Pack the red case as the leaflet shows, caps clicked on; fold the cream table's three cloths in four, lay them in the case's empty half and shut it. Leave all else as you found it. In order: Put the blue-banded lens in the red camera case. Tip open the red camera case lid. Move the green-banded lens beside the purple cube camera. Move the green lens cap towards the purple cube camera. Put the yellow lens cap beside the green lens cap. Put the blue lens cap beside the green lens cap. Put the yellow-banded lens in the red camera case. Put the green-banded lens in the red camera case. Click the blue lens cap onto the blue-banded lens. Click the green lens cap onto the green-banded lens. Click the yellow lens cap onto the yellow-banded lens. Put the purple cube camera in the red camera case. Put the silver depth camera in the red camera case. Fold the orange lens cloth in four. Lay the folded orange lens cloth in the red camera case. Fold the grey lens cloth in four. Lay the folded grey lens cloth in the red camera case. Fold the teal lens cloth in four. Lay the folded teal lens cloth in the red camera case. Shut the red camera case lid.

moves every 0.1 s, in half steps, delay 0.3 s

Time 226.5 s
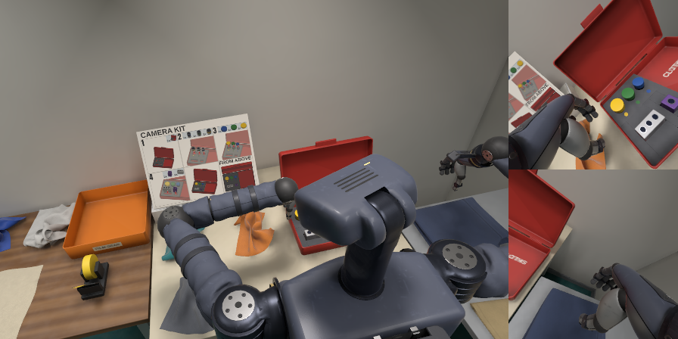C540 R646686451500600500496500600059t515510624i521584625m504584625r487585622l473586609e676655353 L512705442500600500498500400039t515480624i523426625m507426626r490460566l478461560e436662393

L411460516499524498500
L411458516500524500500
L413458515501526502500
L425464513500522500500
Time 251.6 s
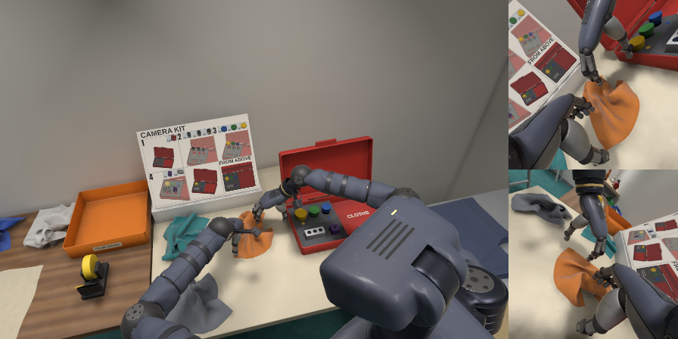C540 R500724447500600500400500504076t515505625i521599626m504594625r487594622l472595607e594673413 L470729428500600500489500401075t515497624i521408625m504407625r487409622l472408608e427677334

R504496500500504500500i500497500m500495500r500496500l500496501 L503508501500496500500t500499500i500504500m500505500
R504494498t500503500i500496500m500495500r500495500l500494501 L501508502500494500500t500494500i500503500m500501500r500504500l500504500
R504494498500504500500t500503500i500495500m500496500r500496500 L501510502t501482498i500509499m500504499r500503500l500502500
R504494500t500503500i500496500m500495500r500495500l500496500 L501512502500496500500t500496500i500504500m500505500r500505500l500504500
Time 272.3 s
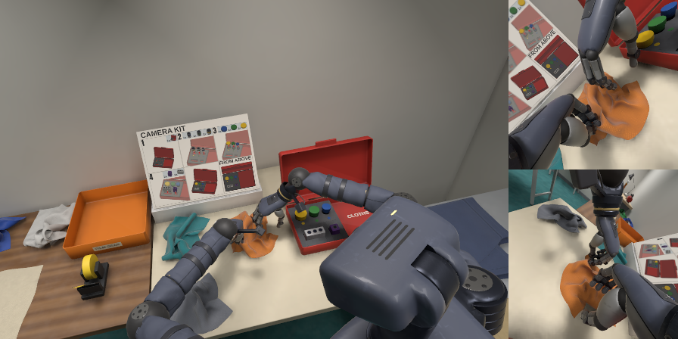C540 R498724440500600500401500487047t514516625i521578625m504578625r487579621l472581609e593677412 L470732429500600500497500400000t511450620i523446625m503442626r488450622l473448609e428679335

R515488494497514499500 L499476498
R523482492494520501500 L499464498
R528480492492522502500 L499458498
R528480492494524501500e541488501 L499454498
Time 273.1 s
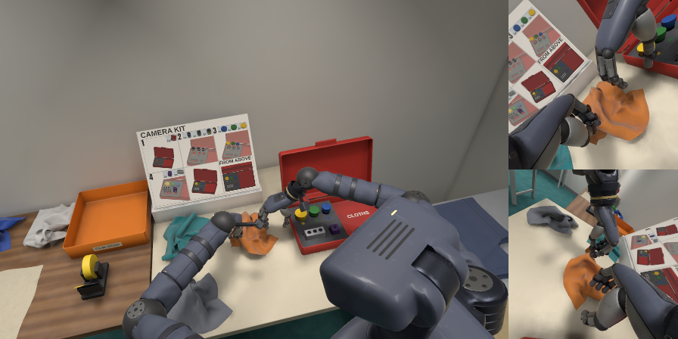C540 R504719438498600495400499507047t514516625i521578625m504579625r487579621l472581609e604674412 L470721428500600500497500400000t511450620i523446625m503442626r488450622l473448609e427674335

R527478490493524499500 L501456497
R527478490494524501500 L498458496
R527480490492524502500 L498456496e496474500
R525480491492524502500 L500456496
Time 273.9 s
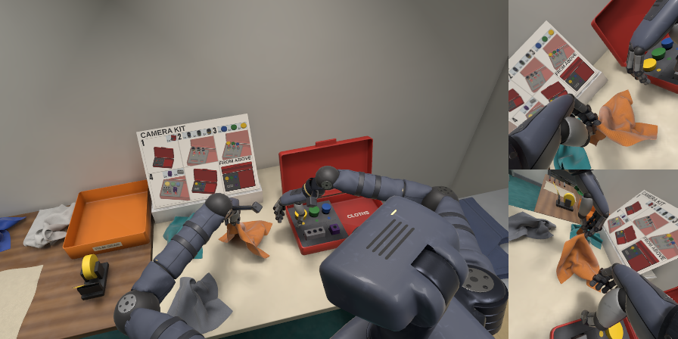C540 R515711434493599486409499541047t514516625i521578625m504579625r487579621l472581609e618670410 L470703427500600500497500400000t511450620i523446625m503442626r488450622l473448609e425666335

R509488488489518513500t501499500 L501456493
R509488491489518513500 L502456490
R508488489487518514500 L502456490
R507490487487518514500 L499458489
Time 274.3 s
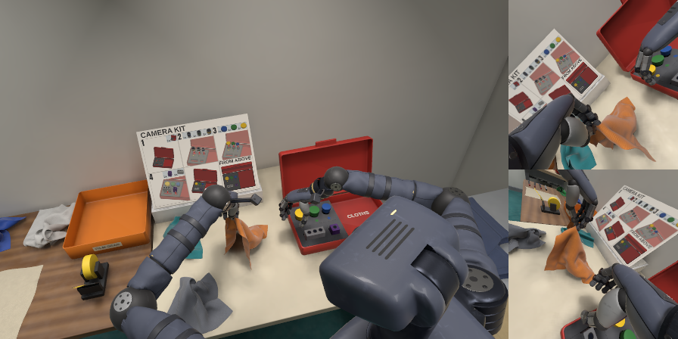C540 R518707431482596479418497557047t514516625i521578625m504579625r487579621l472581609e625671407 L469693425500600500497500400000t511450620i523446625m503442626r488450622l473448609e425661335

R508490489488520511500 L499458489
R508488489489520513500 L500456491e496476497
R508490489489518513500i500501500r500501500 L500456491e499474498
R508490489489518513500 L500456491e498478496
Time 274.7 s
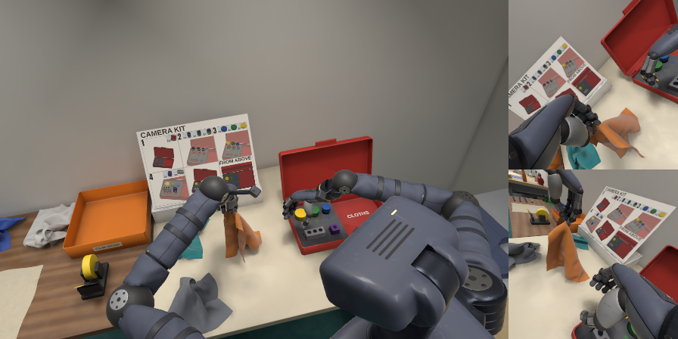C540 R519704429469592474427495568048t515515625i521578625m504579625r487579621l472581609e630672405 L469684423500600500497500400000t512450620i523446625m503442626r488450622l473448609e424657335

R508490489487518514500e523498488 L500458491e501478497
R508488489487518514500 L500456491
R508488489489520513500 L500456491
R507490487489520513500 L500458491
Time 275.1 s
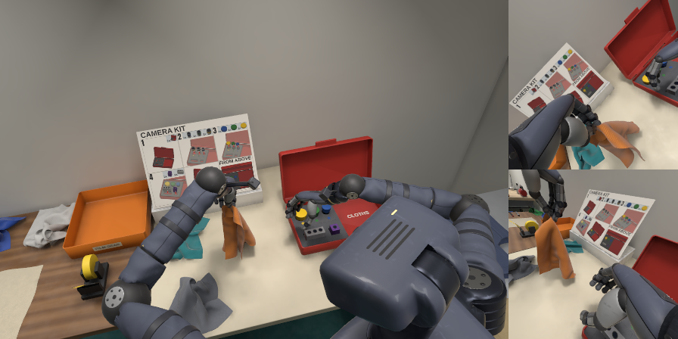C540 R520702426457586472438494578048t515515625i521579625m504579625r487579621l472581609e635672402 L469675421500600500497500400000t512450620i523446625m503442626r488450622l473448609e424651335

R508490489488518511500m500501500l500501500 L502458490
R507490487488518511500 L502458490
R507488487489518513500 L500458491
R506492490491514512500 L498468492
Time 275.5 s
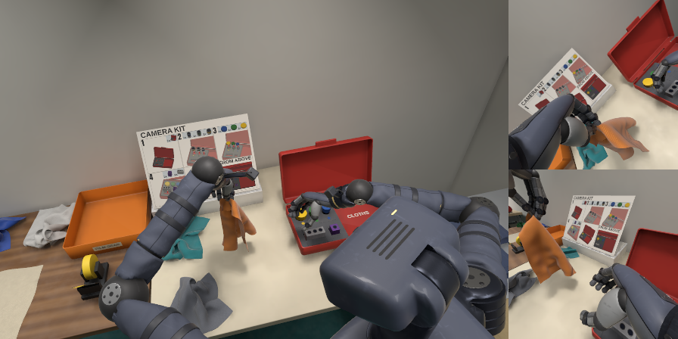C540 R521699424446579472449496586048t515515625i521579625m504579625r487580621l472581609e639673400 L469666420500600500497500400000t512450620i523446625m503442626r488450622l473448609e424648335

R503496494495508507500 L500478496
R501498497496504502500 L499490498
hold
hold
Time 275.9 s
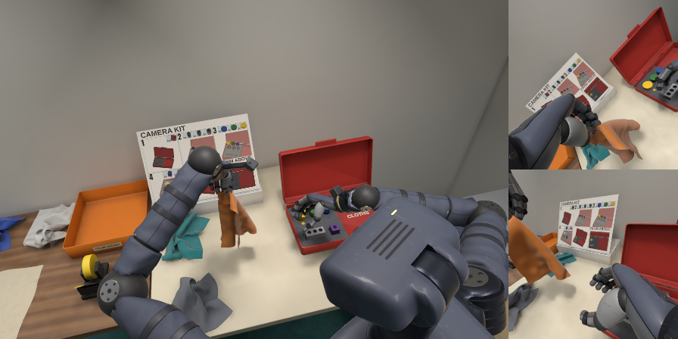C540 R523697422435571473461499592049t515515625i521579625m504579625r487580621l472582609e643674397 L469658418500600500497500400000t512450620i523446625m503442626r488450622l473448609e425644335

hold
hold
hold
hold
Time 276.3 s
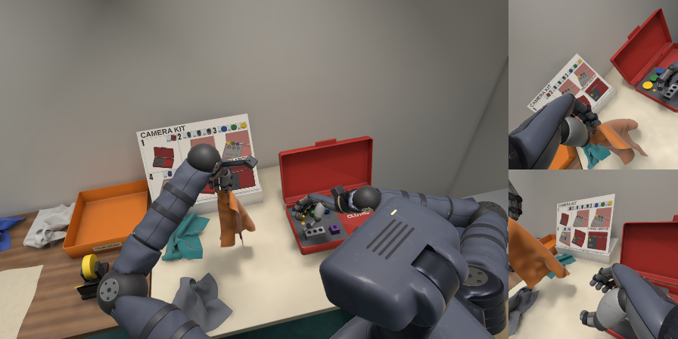C540 R523697422435571473462500593049t515515625i521579625m504579625r487580621l472582609e643674397 L469657418500600500497500400000t512450620i523446625m503442626r488450622l473448609e425644335

hold
hold
hold
hold
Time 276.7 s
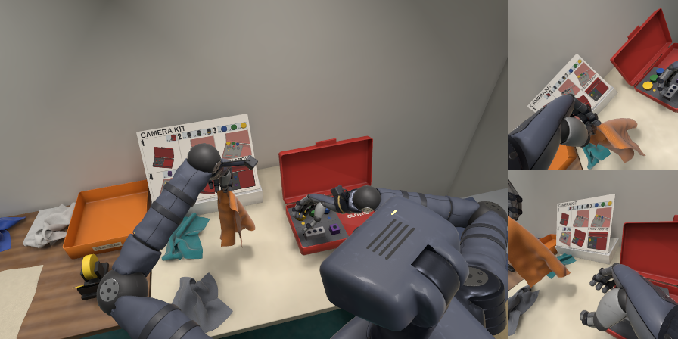C540 R523697422435571473462500592049t515515625i521579625m504579625r487580621l472582609e643674397 L469657418500600500497500400000t512450620i523446625m503442626r488450622l473448609e425644335

hold
hold
hold
hold
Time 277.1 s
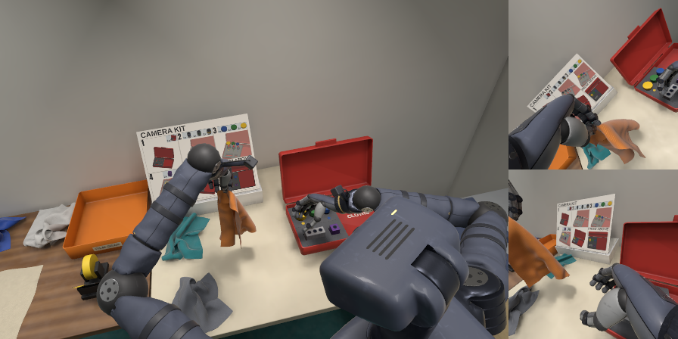C540 R523697422435571473462500592049t515515625i521579625m504579625r487580621l472582609e643674397 L469657418500600500497500400000t512450620i523446625m503442626r488450622l473448609e425644335

hold
hold
hold
hold
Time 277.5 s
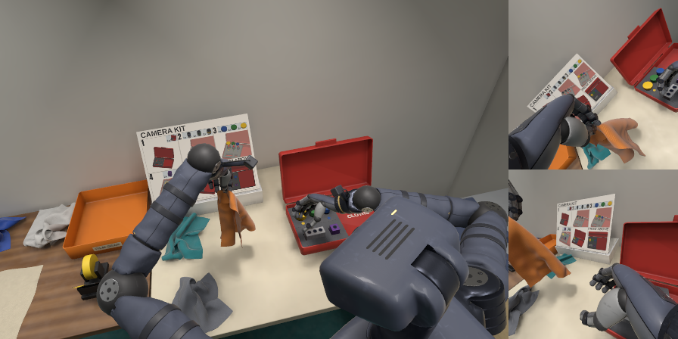C540 R523697422435571473462500592049t515515625i521579625m504579625r487580621l472582609e643674397 L469657418500600500497500400000t512450620i523446625m503442626r488450622l473448609e425644335

hold
hold
hold
hold
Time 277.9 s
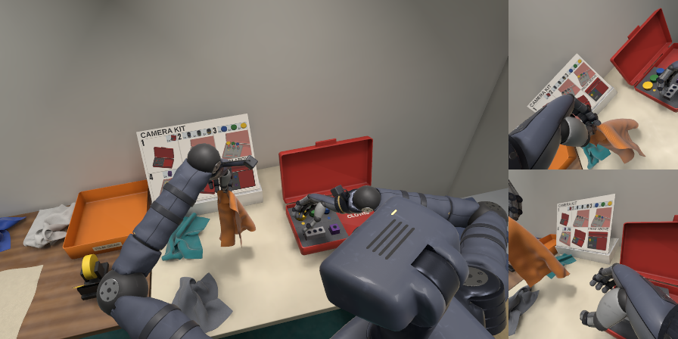C540 R523697422435571473462500592049t515515625i521579625m504579625r487580621l472582609e643674397 L469657418500600500497500400000t512450620i523446625m503442626r488450622l473448609e425644335

hold
hold
hold
hold
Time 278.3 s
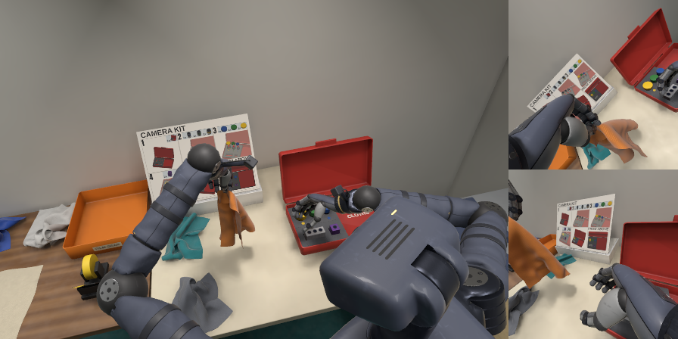C540 R523697422435571473462500592049t515515625i521579625m504579625r487580621l472582609e643674397 L469657418500600500497500400000t512450620i523446625m503442626r488450622l473448609e425644335

hold
hold
hold
hold
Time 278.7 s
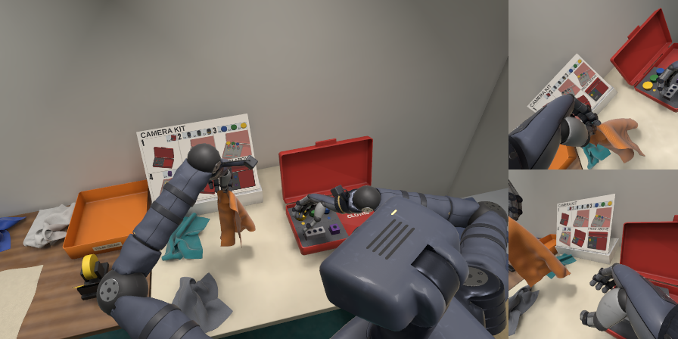C540 R523697422435571473462500592049t515515625i521579625m504579625r487580621l472582609e643674397 L469657418500600500497500400000t512450620i523446625m503442626r488450622l473448609e425644335

hold
hold
hold
hold
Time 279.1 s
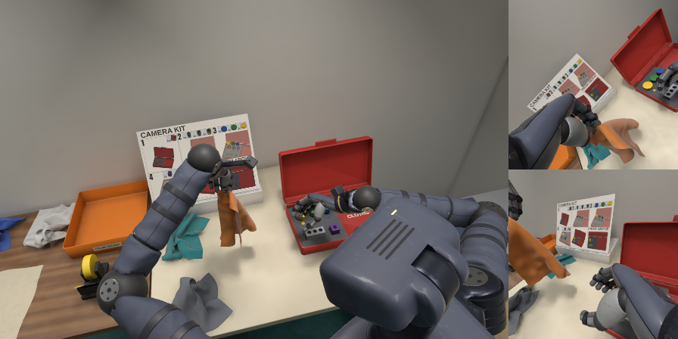C540 R523697422435571473462500592049t515515625i521579625m504579625r487580621l472582609e643674397 L469657418500600500497500400000t512450620i523446625m503442626r488450622l473448609e425644335

hold
hold
hold
hold
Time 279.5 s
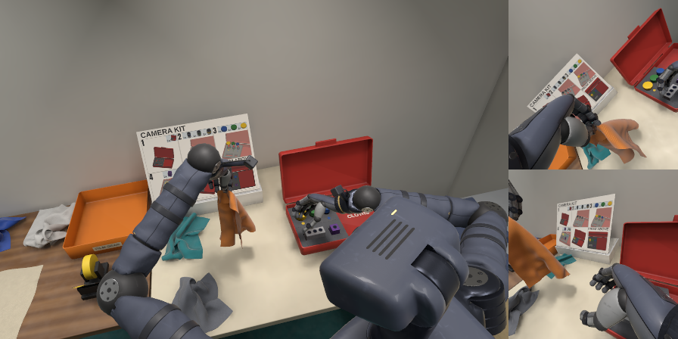C540 R523697422435571473462500592049t515515625i521579625m504579625r487580621l472582609e643674397 L469657418500600500497500400000t512450620i523446625m503442626r488450622l473448609e425644335

hold
R496500497501506502500 L504498503502494499500
R494500497501512506500i500499500m500499500r500499500l500499500 L507498505502488499500
R488498495500516509500 L508500507500484500500
R486498494498520510500t500501500l500499500 L509500509500482500500
R484498495498522510500m500499500 L512498509500480500500
R483498493501522511500r500499500l500499500 L512500509500480500500
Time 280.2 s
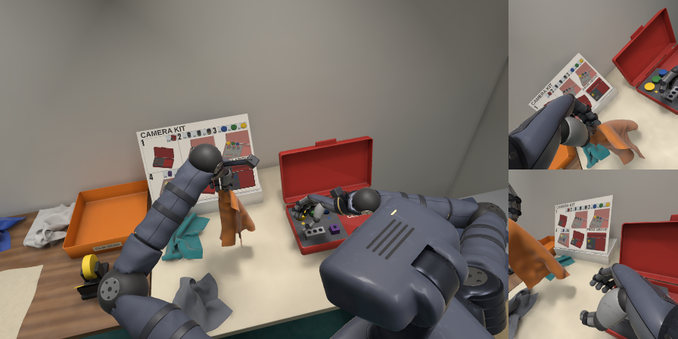C540 R522697421431569477467499595048t515515625i521579625m504579625r487579621l472581609e642676397 L470657418500600500502500400000t512450620i523446625m503442626r488450622l473448609e426643336

R483496493501522511500i500499500m500499500 L510500510501480502500
R485498492499520512500t500501500r500499500l500499500 L510500510501480502500
R483498493499520512500t500506500i500497500m500498500 L512498509500480500500
R483498493500522509500t500501500i500499500m500499500r500499500l500499500 L512500509500480500500e517484514
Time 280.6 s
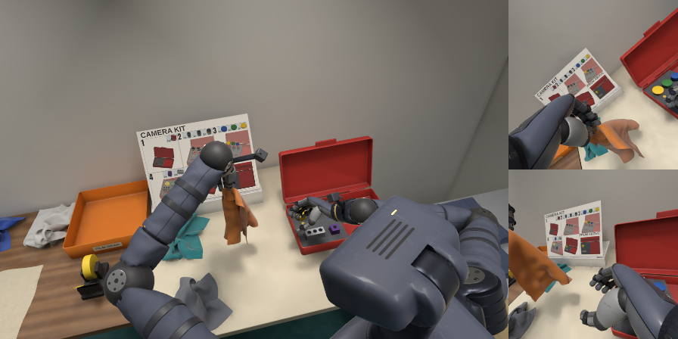C540 R518696421424564487481497598047t515516625i521578625m504578625r487579621l472581609e639681397 L472657420501600500515500401000t512450620i523446625m503442626r488450622l473448609e429641339

R483498493500522509500t500505499i500497500m500498500 L510500510500480500500
R483498493499522512500t499499500i500499500m500499500r500499500l500498500e463530504 L510500510500480500500
R483498493499522512500r500499500 L512500509500480500500
R483496493499522512500r500499500 L512498509500480500500
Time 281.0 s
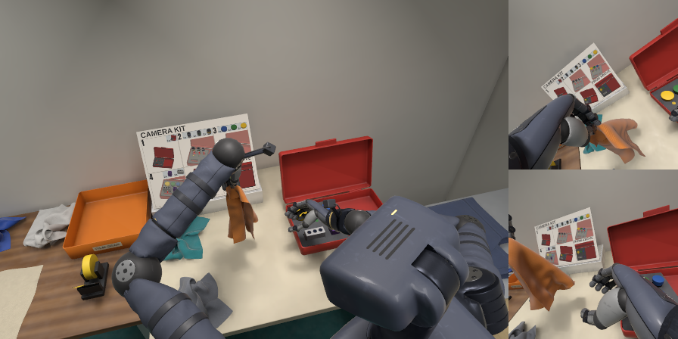C540 R514695420418557501499497600042t515519625i521576625m504576625r487577621l472580609e631690398 L475657423500600501532500405000t512450620i523446625m503442626r488450622l473448609e433638343

R483498493500522509500r500499500 L512498509500480500500
R482498492500520509500t500501500m500499500r500499500l500499500 L512500509500480500500
R482498492501520511500r500499500 L510500510500480500500
R483498493499520512500 L509500509500480500500
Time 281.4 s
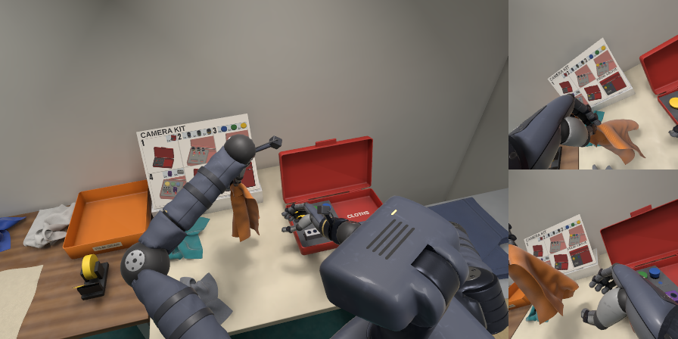C540 R510694419415550515516498599042t515518625i521575625m504576625r487576621l472578609e621697398 L477657425500600500545500411000t512449620i523446625m503442626r488450622l473448609e438636347

R486498496499516507500 L508500507500486500500
R491500496500512504500 L506500503501490502500
hold
hold
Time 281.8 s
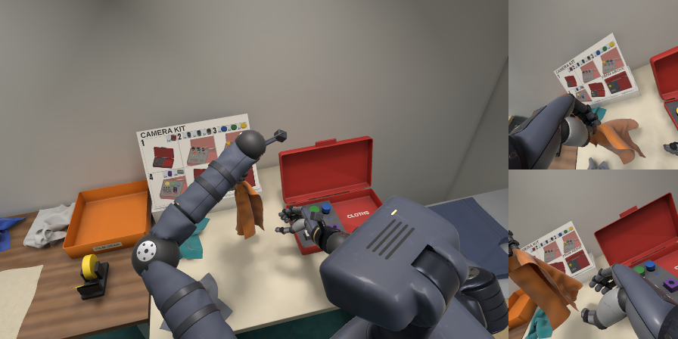C540 R507694418414544526529499596040t515519625i521575625m504575625r488576622l472577609e614703397 L479657427501600500557500418000t512449620i523446625m503442626r488450622l473448609e441635350

L500498500
hold
hold
L500500500
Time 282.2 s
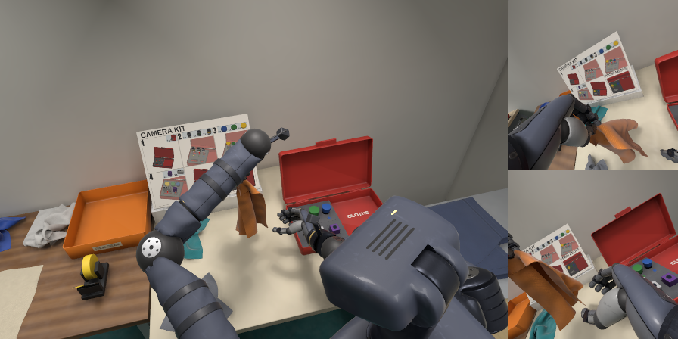C540 R506694418415542531534500594040t515519625i521575625m504575625r488575622l472577609e610705396 L480657427500600501560501420000t512449620i523446625m503442626r488450622l473448609e443635351

hold
hold
hold
hold
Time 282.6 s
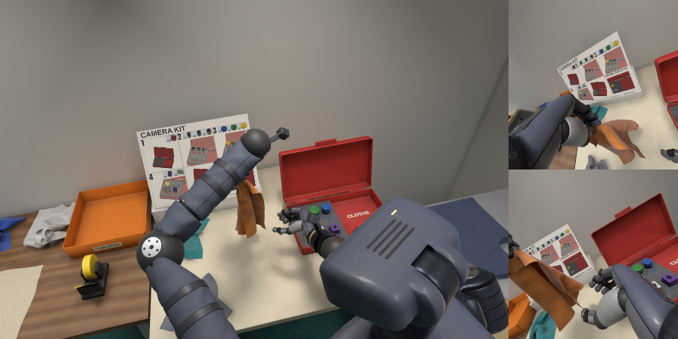C540 R506694418415542531534500594040t515519625i521575625m504575625r488575622l472577609e610705396 L480657428500600501560501420000t512449620i523446625m503442626r488450622l473448609e443635351

hold
hold
R490504503t500501500i500499500m500499500r500499500l500499500
R479508507i500499500r500498500l500498500e482500505
R469512510t500506499i500497500m500498500e475500504
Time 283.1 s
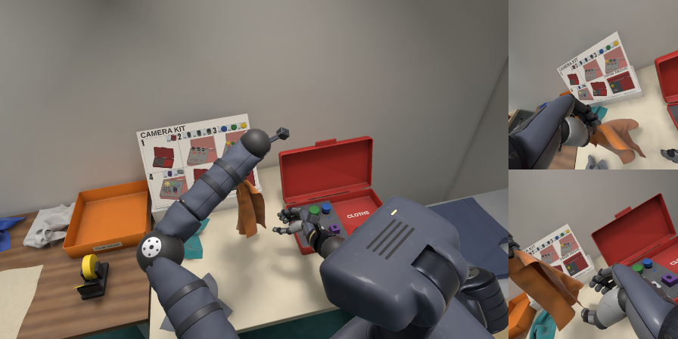C540 R506693418415542531534500594040t515519625i521575625m504575625r488575622l472577609e610705396 L480657428500600501560501420000t512449620i523446625m503442626r488450622l473448609e443635351

R463514511t500502500m500498500r500498500l501498500e470504503
R461516512t500506499i500497500e469506501
R463516511t500499500i500499500r500498500
R472512508t500499500m500499500r500499500l500499500
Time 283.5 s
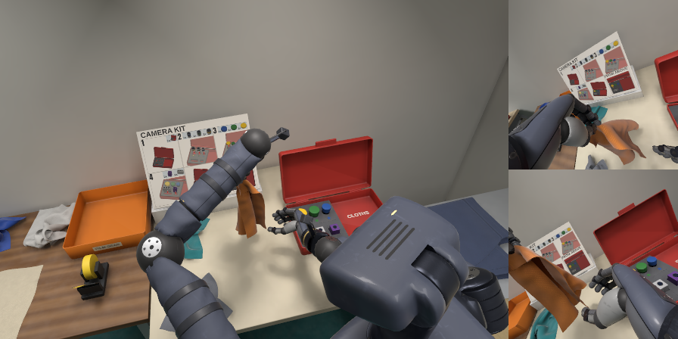C540 R500696420415542530534500594034t515523624i521572625m504573625r488574621l472575609e605705397 L480657428500600501560501420000t512449620i523446625m503442626r488450622l473448609e443635351

R482508505
hold
R498500501
hold
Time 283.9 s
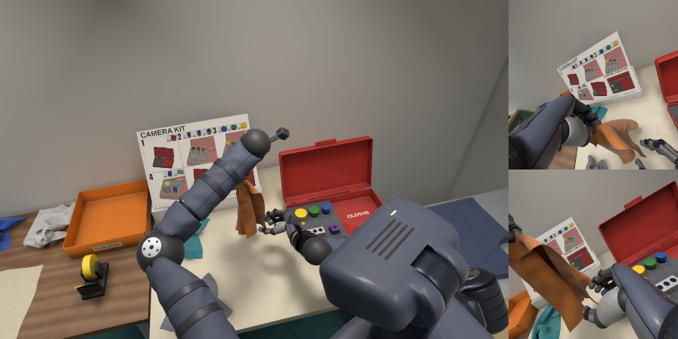C540 R494699422415542531534500594033t515523624i521571625m504571625r488572621l473574609e600707397 L480657428500600501560501420000t512449620i523446625m503442626r488450622l473448609e443635351

hold
Rt500504500i500495500m500495500r500495500l500495500
hold
Rt500504500i500495500m500495500r500495500l500495500
Rt500504500i500495500m500495500r500495500l500495500
Rt500504500i500495500m500495500r500495500l500495500
